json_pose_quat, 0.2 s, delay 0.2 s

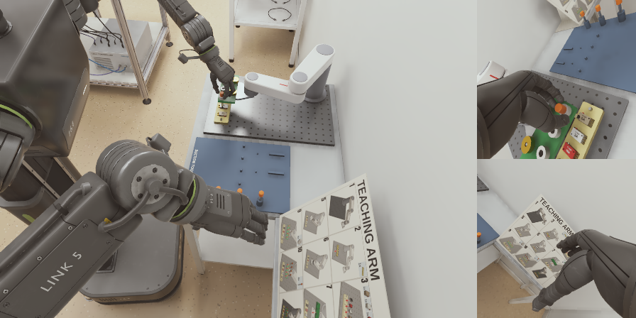R 443 -300 355, 0 0 -100, 100 0 0, 81, tips 13 -10 103, 18 89 104, 3 90 105, -11 90 102, -24 88 86. L 440 249 124, 0 0 -100, -79 62 0, 20, tips 13 -23 105, 20 -56 105, 5 -56 105, -8 -36 49, -18 -34 44. Base. Camera 439 -487 807, 5 57 -82, 100 -5 2
{"right": {"position": [0.443, -0.300, 0.355], "rotation": [0.001, 0.708, 0.706, 0.001], "gripper": 0.081, "thumb": [0.013, -0.010, 0.103], "index": [0.018, 0.089, 0.104], "middle": [0.003, 0.090, 0.105], "ring": [-0.011, 0.090, 0.102], "little": [-0.024, 0.088, 0.086]}, "left": {"position": [0.440, 0.249, 0.124], "rotation": [0.002, 0.437, -0.899, 0.001], "gripper": 0.020, "thumb": [0.013, -0.023, 0.105], "index": [0.020, -0.056, 0.105], "middle": [0.005, -0.056, 0.105], "ring": [-0.008, -0.036, 0.049], "little": [-0.018, -0.034, 0.044]}, "base": [0.000, 0.000, 0.000]}

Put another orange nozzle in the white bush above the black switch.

{"left": {"position": [0.440, 0.245, 0.144], "rotation": [-0.002, 0.439, -0.898, 0.000], "gripper": 0.024, "thumb": [0.013, -0.021, 0.105], "index": [0.020, -0.058, 0.105], "middle": [0.006, -0.058, 0.106], "ring": [-0.008, -0.034, 0.054], "little": [-0.018, -0.033, 0.047]}}
